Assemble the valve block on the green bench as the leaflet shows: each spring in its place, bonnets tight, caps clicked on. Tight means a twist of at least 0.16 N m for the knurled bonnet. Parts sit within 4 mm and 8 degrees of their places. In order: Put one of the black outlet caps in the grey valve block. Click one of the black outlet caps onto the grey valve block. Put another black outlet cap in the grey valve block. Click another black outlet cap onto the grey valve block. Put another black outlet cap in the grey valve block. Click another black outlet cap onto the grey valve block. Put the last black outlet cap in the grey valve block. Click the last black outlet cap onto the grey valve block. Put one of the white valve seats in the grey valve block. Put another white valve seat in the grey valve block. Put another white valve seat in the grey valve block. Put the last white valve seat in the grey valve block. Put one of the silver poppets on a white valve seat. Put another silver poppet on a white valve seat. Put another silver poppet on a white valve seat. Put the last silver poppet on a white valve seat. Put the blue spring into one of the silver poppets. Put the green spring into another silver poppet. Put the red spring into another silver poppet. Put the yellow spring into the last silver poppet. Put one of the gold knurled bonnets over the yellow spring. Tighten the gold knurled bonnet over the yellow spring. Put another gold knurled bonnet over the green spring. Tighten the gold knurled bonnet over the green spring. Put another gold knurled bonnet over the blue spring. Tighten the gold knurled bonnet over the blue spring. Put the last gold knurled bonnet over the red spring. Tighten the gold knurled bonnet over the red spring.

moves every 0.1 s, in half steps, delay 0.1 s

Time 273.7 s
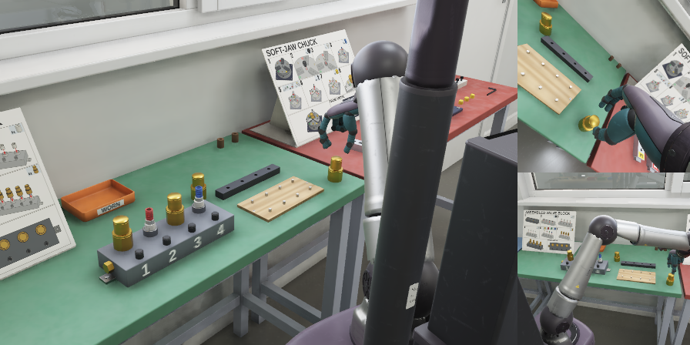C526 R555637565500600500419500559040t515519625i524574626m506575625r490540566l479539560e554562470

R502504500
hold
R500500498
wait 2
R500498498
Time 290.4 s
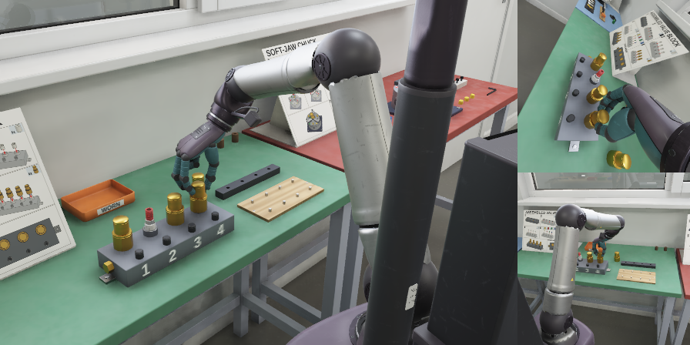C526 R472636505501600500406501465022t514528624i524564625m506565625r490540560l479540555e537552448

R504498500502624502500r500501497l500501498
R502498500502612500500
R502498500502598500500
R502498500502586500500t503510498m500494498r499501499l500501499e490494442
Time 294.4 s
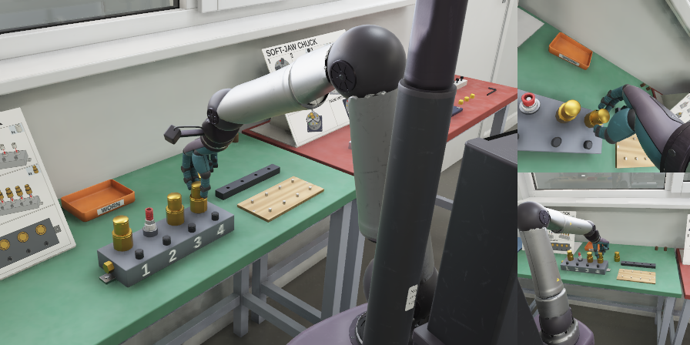C526 R472637505502600499444502583032t515523624i524570625m506570625r490541565l478540559e538546422

R502494502500418502500
R500494500500416504500
R500496500500402504500
R500496500498384504500e478522580
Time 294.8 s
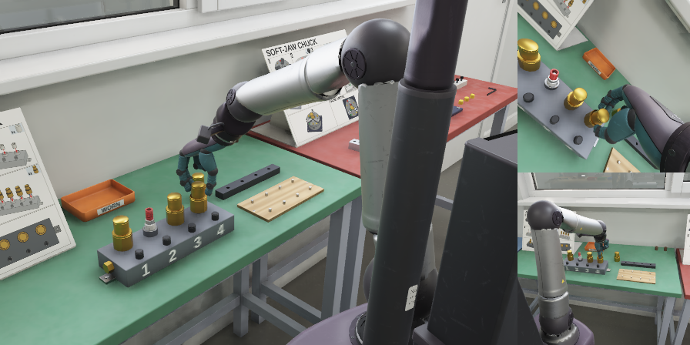C526 R473637505502600500412501548032t515523624i524570625m506570625r490540566l479539560e542546430

R500496502498370504500
R500496500498366504500
R502498500498364502500
R504498500498364502500
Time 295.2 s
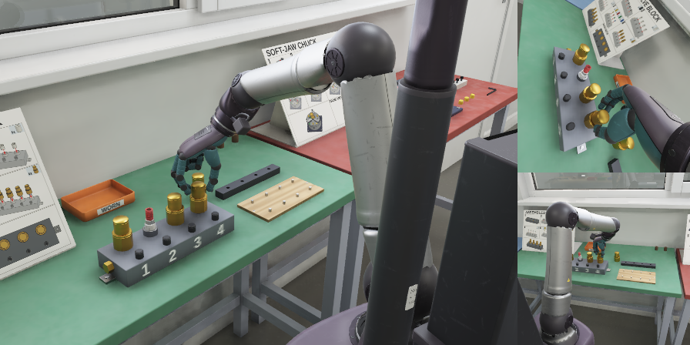C526 R472637505501600501402501479032t515523624i524570625m506570625r490540566l479539560e538550444

R504498500498364500500
R502498500496364500500e442572586
R502498500496364500500
R502498500496370500500
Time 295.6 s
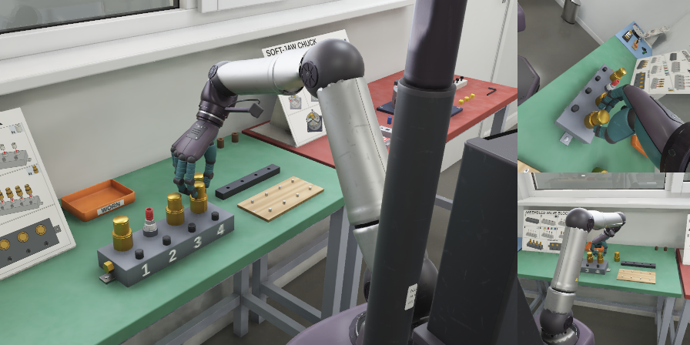C526 R472636506500600502448501415032t515523624i524570625m506570625r490540566l479539560e531560460

R502498500498406500500
R502496498498448498500
hold
R504498500
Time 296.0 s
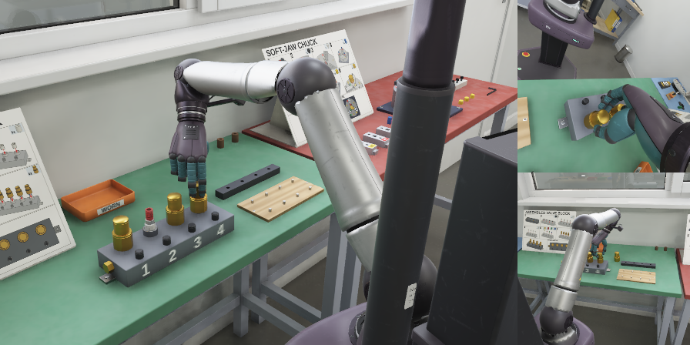C526 R472636506500600500505500400032t515523624i524570625m506570625r490540566l479539560e523569467

hold
R502500500
hold
Rt500505500i500496500m500496500
hold
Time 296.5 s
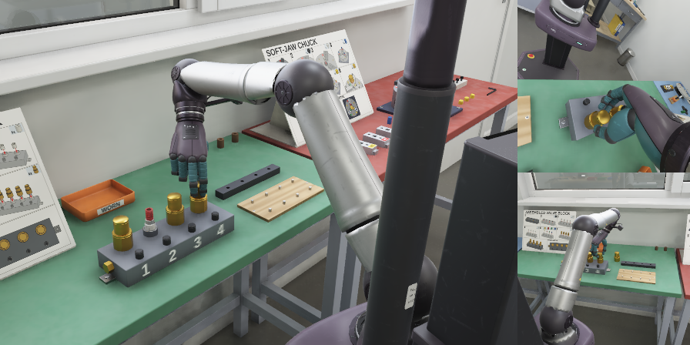C526 R472636506500600500507500400032t515523624i524570625m506570625r490540566l479539560e522570467

R502498498500502502500t500505500i500496500m500496500
R502498498500506502500t500499500i500496500m500496500
R502498498500512500500t500499500i500496500m500501500
R502498500500522500500t500502500i499500500m501500500
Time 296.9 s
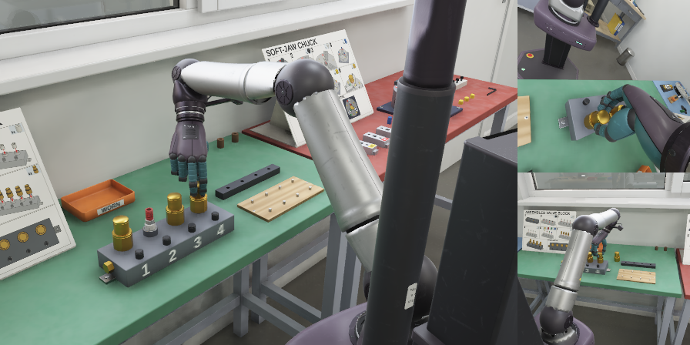C526 R472636506500600500506500400024t515526625i524565625m506566625r490540566l479539560e522569467

R504498500500534500500t501508498i499499499m500498499r500500499l500500499
R504498500500556500500t501512497i499497499m500496499r500500497l500500498
R504498500500580500500t501509498l501500497e532462470
R502498498500604500500t502509498m500496499r500500497
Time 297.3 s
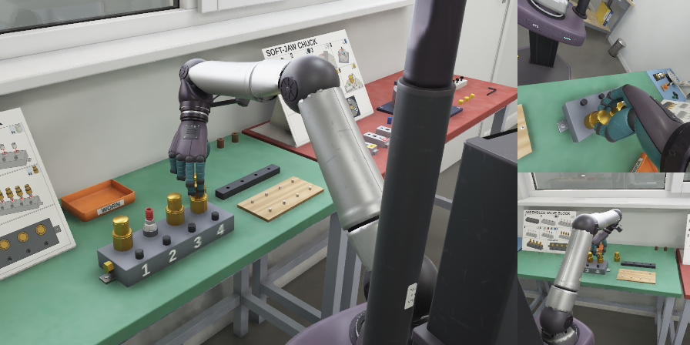C526 R472636506500600500487500401023t514528624i524565625m506566625r490540565l479539559e525567466

R502498498502622500500t503510498i499495499r500500497l501500497
R502498498502632500500t503511497m500495498r500500497
R502498500502636502500t503512497i499495498r500500497l500500498
R502498500500638502500r500500497l500500498
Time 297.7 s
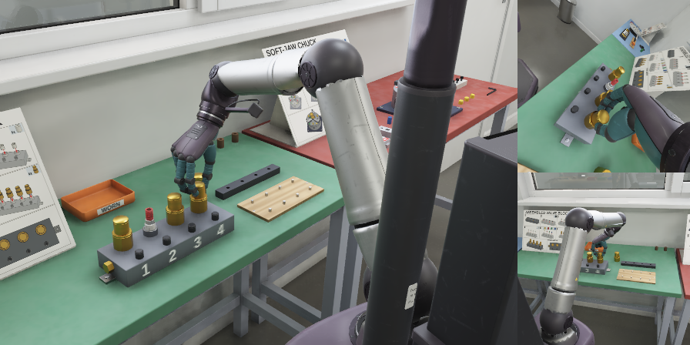C526 R472637506501600500429501429022t514528624i524564625m507565625r490540561l480539555e533557457

R504498500500638502500l500501498
R504498500502632502500r499501498l500501498
R504498498502626500500
R504498498502612500500
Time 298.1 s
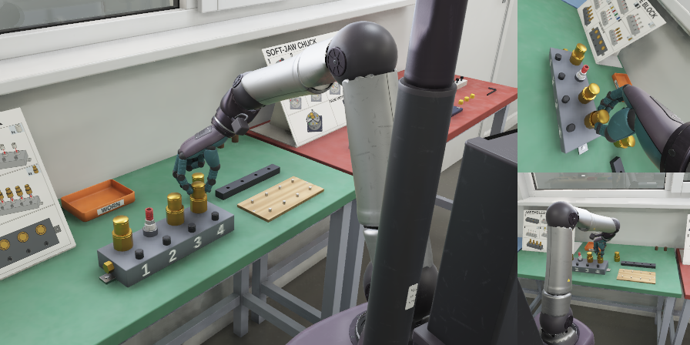C526 R472637506501600499400501502022t515528624i524565625m507565625r490540558l479540553e540548440

R502498500502598500500i499494499r500501499l500501499
R502498500502586500500
R502498500502580500500
R502498498502578500500t501511497i499493498m499494498r500501499l500501499e468502448
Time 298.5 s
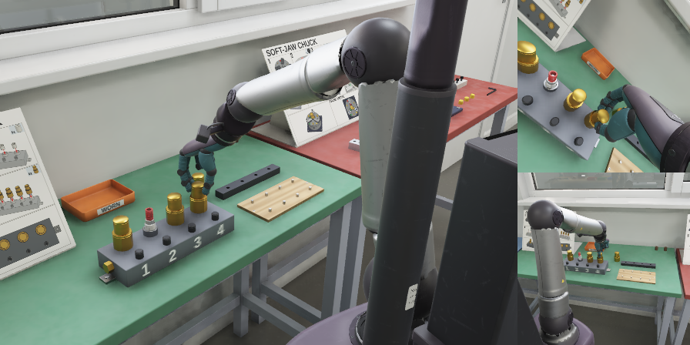C526 R472637505501600499420501560022t515529624i524565625m507566625r490541557l478541551e542545428

R502498500502578500500
R502498500502578500500
R502498500500590500500
R502498500502606500500
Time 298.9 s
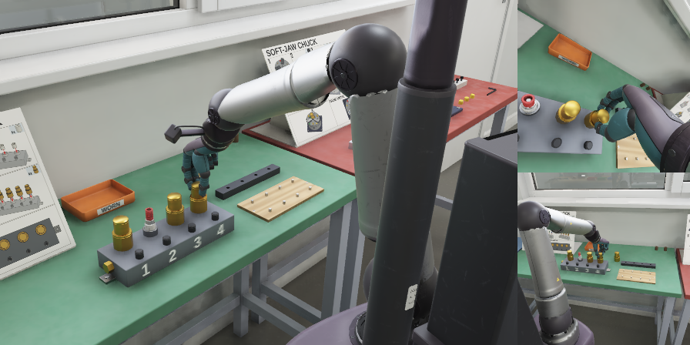C526 R472637505500600499450501586021t515529624i524565625m506565625r490542556l478542551e536546420

R502496500502624500500
R502496500502632498500
R502496502502636500500e352590474
R502498500500638500500
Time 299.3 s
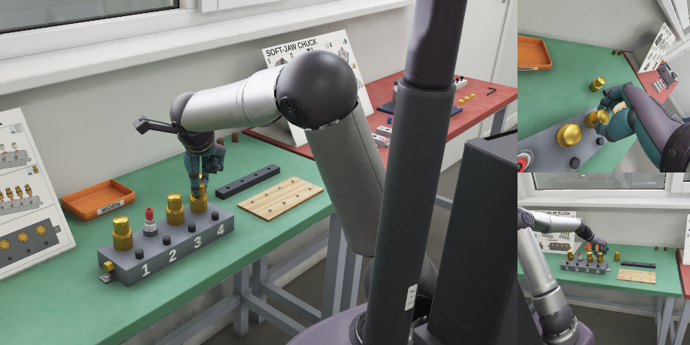C526 R472637505500600500520501598021t515528624i524565625m506565625r490542556l478542551e517554410

R502498500500638500500
R502498500498638500500
R504498500498636500500
R504500500498636500500
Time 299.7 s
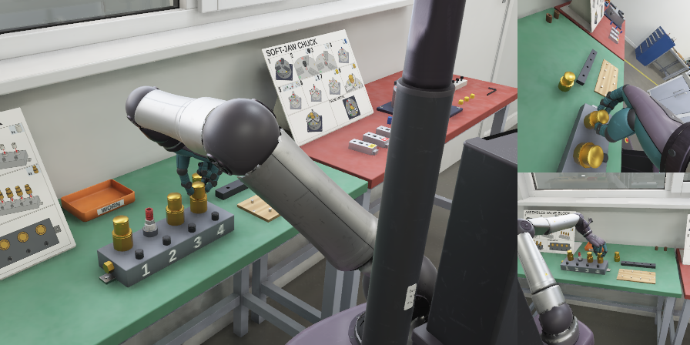C526 R472637505500600501585500553021t514528624i524564625m506564625r490542556l478542551e495570413

R504498500498612500500
R504498500496570500500
R504498500
hold
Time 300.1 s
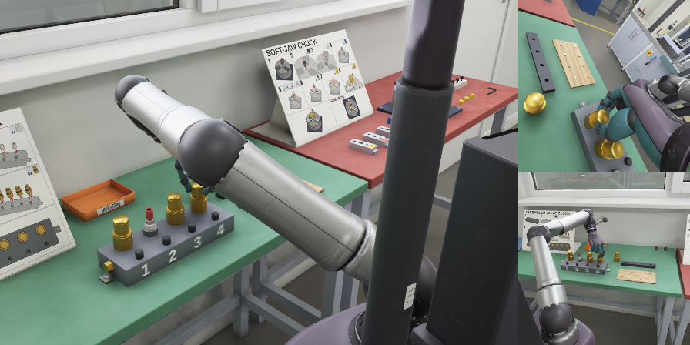C526 R472637506501600501599499488021t514528624i524564625m506564625r490542556l478542551e487582428

Rm500497499r500501500
hold
R504498500500498502500t501509498i499496499
R504498500500486502500t500503500i500499500m500499500
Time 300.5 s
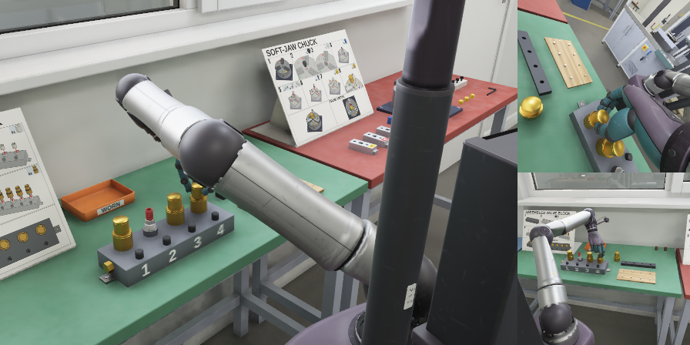C526 R472637505501600500599499485021t515528624i524564625m506564625r490543556l478542551e487582429

R504498500498466502500t500499500i500501500m500501500r500499500
R504498500498430504500t500497500i500503500m500503500
R502498500498398502500t500497500i500504500m500504500
R502498500500376502500
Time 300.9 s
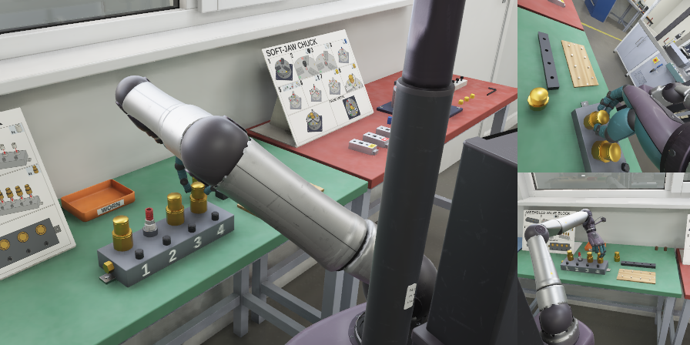C526 R472637506500600500600500509027t515525625i524566625m506566625r490542556l478542550e488579425

R502500500500366500500
R502500500500364500500i500501500m500501500r500499504l501498502
R502500498500362500500m500501500l501498505
R502500498500364500500i499501500m500501500
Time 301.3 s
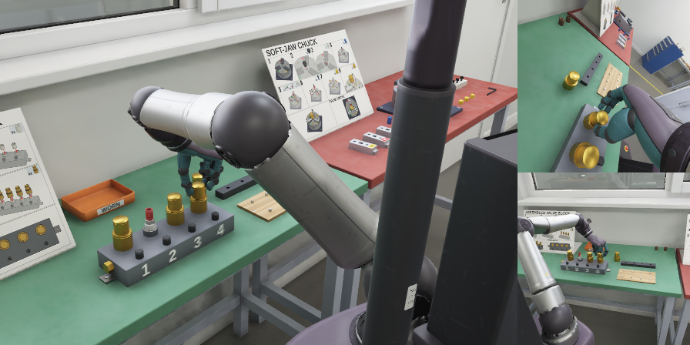C526 R473636506500600499565500576031t515523625i524569625m506569625r490541558l479540552e500565411

R500500498500364502500m500501500r500499505l500499503
R500502498502372502500
R500500498502380502500r500500504l500500502
R500498496502392502500r500500502l500500502
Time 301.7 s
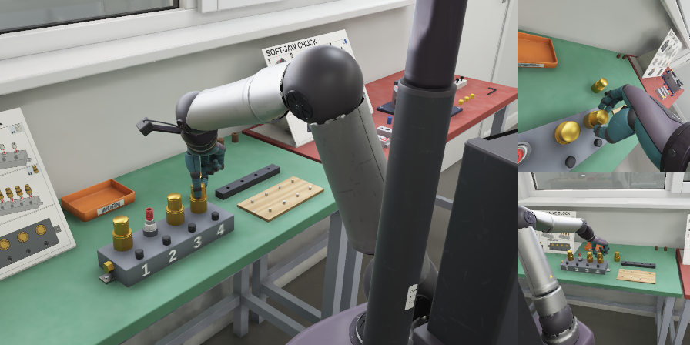C526 R473637506501600499493501600032t515523625i523570625m506570625r490540564l479539556e522551412

R502496498502404504500r500500502
R502494500500414504500l500500502
R502494500500418504500
R502494502500418502500
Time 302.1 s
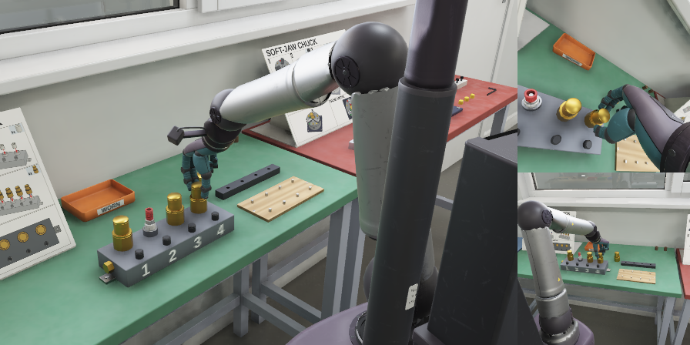C526 R473637505501600499440502580032t515523625i523570625m506570625r490540566l478539558e538545422

R502494500502418504500
R500494502502416504500e508506546
R500494500500404504500
R500494500498386504500
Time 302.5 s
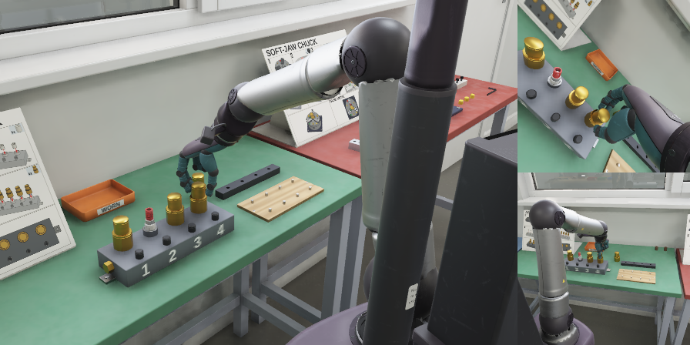C526 R473637505502600500410502543032t515523625i523570625m506570625r490540566l478539559e543545430

R500494502498372504500
R500496502498366504500
R502496502498364504500
R502498500498364502500
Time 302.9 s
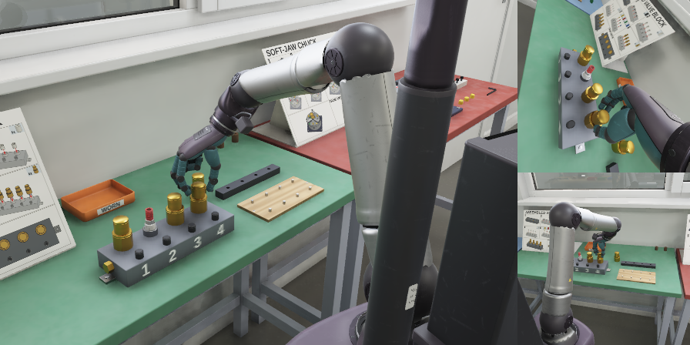C526 R472637505501600501404501471032t515523625i523570625m506570625r490540566l478539559e539550444

R504496500498364502500e450568596
R502498500498364502500
R502498500498364500500
R502498500498368500500
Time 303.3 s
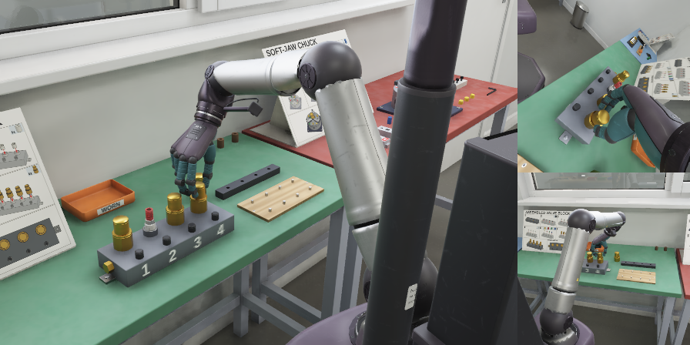C526 R472637506500600501455501411032t515523625i523570625m506570625r490540566l478539559e531560461

R502498500498400500500
R502496500498444500500
hold
hold
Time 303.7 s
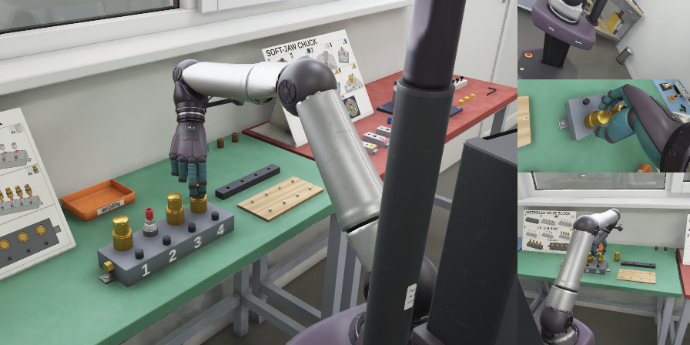C526 R472637506500600500506500400032t515523625i523570625m506570625r490540566l478539559e523569468

hold
Rt500505499i500497500m500497500
R502500500500502500500t500506499i500496500m500496500
R502500500500506500500t500505500i500496500m500496500
R502500498500512500500t500499500i500496500m500496500
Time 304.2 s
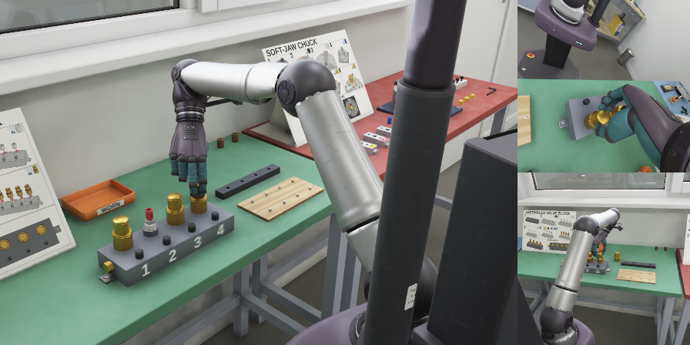C526 R472637506500600500507500400026t515526624i523567625m506567625r490540566l478539559e523570468

R504498498500524500500i500495500m500501500
R504498498500536500500t501504499i500499500m500499500
R502498500500560500500t501511498i500499499m500497499r500500498l501500499e522472482
R502498500500582500500t501510498i499498499r500500497l501500497
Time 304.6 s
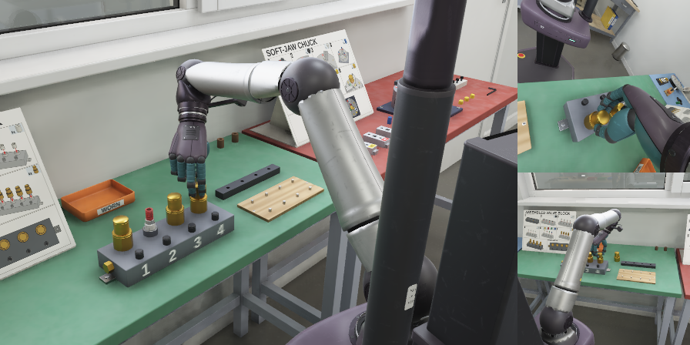C526 R472637505500600500495500400025t515526624i524564626m506566625r490540566l478539559e525568467

R502498500500606500500t501507499m500498499
R502498498502622502500t502507499i499496499m500497499r500500497l501500497
R502498498502632502500r500500497
R502498500502636502500t502509498i500495499m500496499l500500498
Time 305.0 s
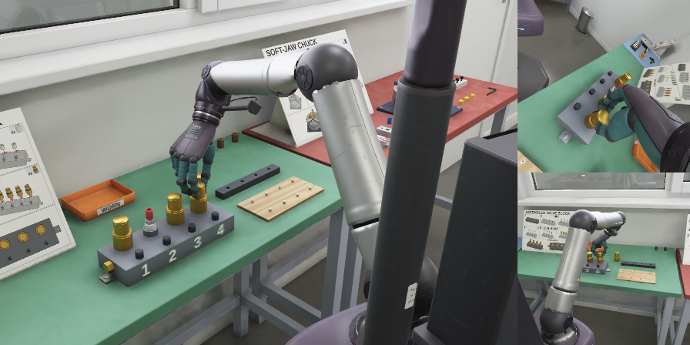C526 R472637506501600500443500418022t514528624i523565625m506566625r491540563l479539556e531560461

R502498500500636502500t502511497r499500497l500500498
R502498500500636502500i499495498m500496498l500500498
R502498500502630500500t502512497i499493498m500494498r500501497l500501498
R504498500502626500500
